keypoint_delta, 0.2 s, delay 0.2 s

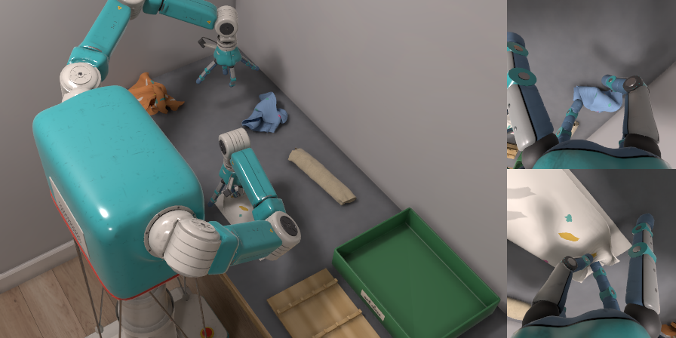R -29 1450 1156, -1 100 2, -55 -2 83, 0, tips 0 -6 124, 81 0 120, 0 5 126, -78 0 121. L -54 1334 1524, 1 100 0, -34 0 94, 44, tips 0 29 123, 96 0 108, 0 -28 123, -95 0 110. Base. Camera 1484, 1 76 65, 100 -2 0

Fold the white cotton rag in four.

R498507501500500501500500501t500519488i505500497m500470478r503500501 L500500500499500504502500496i501500500m500499500r499500499 B500500500
